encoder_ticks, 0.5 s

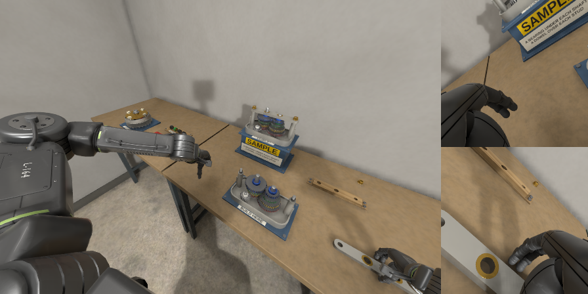R joints 92 82 -126 122 28 -49 84, 434 -366 13, 0 0 -100, 97 -25 0, 50, tips 13 8 105, 20 70 105, 6 70 105, -8 34 56, -17 32 50. L joints 114 65 -127 124 52 -58 78, 496 260 131, 0 0 -100, -100 -9 0, 75, tips 13 4 104, 20 -83 105, 5 -83 105, -8 -34 55, -17 -33 50. Torso joints 772. Base. Camera 133 33 575, 73 31 -62, 39 -92 0
3094,2981,619,3433,2369,1487,3005,50,13,8,105,20,70,105,6,70,105,-8,34,56,-17,32,50,3344,2784,606,3456,2639,1384,2931,75,13,4,104,20,-83,105,5,-83,105,-8,-34,55,-17,-33,50,772,0,0,2048

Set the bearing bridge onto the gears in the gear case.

3095,2980,619,3433,2372,1485,3003,37,13,15,105,20,63,105,5,63,106,-8,34,56,-17,32,50,3344,2784,606,3456,2639,1384,2931,74,12,4,105,20,-83,105,5,-83,105,-8,-34,55,-17,-33,50,772,0,0,2048
